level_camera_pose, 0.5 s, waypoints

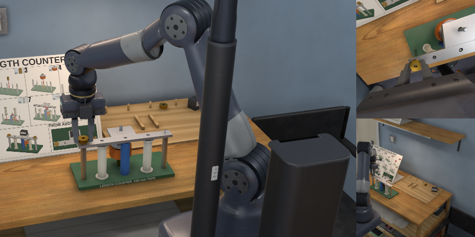R -207 796 1394, 0 100 -1, 94 0 33, 28. Base. Camera 1805, 3 46 89, 100 -6 0
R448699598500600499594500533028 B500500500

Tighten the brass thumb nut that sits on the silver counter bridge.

R448699599501600500574500432000
